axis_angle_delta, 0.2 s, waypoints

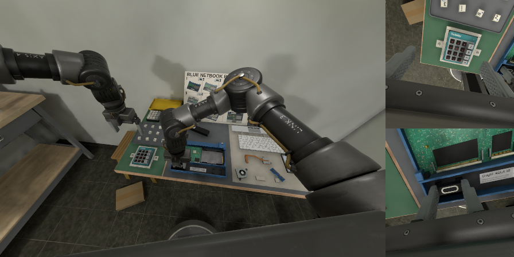R 421 25 24, 0 1 -100, -24 -97 -1, 39. L 545 238 166, 0 0 -100, -24 -97 0, 110. Base. Camera 129 -8 609, 67 -7 -74, -11 -99 0

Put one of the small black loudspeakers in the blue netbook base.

right position: 0.0 0.0 -0.2; gripper: 5.4
left position: 0.0 0.0 0.0
base: 0.0 0.0 0.0
